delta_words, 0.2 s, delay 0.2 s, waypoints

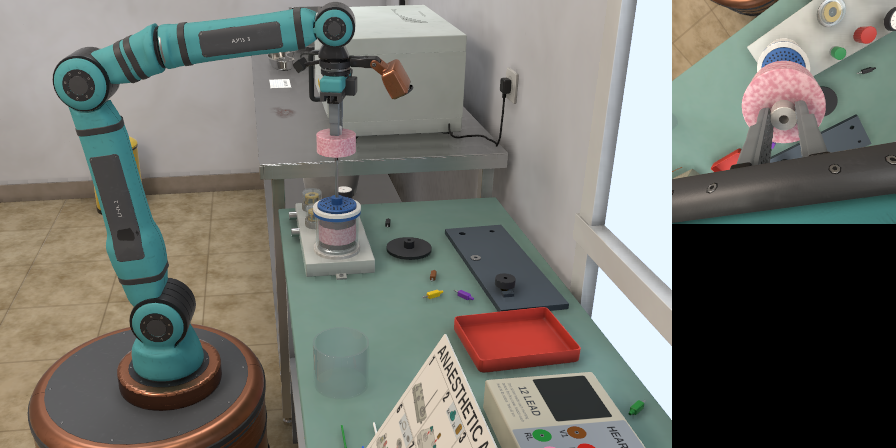R -5 516 1654, 0 100 0, 20 0 98, 25. Base. Camera 849, 0 41 91, 100 1 0

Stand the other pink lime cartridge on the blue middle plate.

R down 6 ccw 1 close 3 B500500500
